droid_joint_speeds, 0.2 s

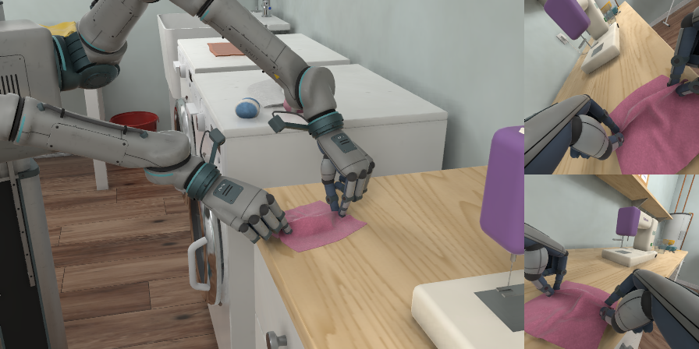R joints 98 -18 63 65 31 40 -64, 558 341 816, 12 59 -80, 97 12 23, 0, tips 21 42 122, 22 56 122, 6 28 81, -8 26 73, -17 29 64. L joints 135 7 -40 95 -109 40 81, 547 480 815, -3 1 -100, -99 -12 3, 0, tips 21 -41 122, 21 -56 121, 5 -28 81, -8 -26 73, -17 -29 64. Torso joints 678. Camera 1257 -141 1269, -78 50 -38, 54 84 -1

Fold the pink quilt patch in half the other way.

[0.00, 0.00, 0.00, 0.00, 0.00, 0.00, 0.00, 1.00, 0.000, 0.000, 0.000, 0.000, 0.000, 0.000, 0.000, 0.000, 0.000, 0.000, 0.000, 0.000, 0.000, 0.000, 0.000, 0.00, 0.00, 0.00, 0.00, 0.00, 0.00, 0.00, 1.00, 0.004, 0.005, 0.002, 0.002, 0.005, 0.001, 0.000, 0.000, 0.000, 0.000, 0.000, 0.000, 0.000, 0.000, 0.000, 0.000]
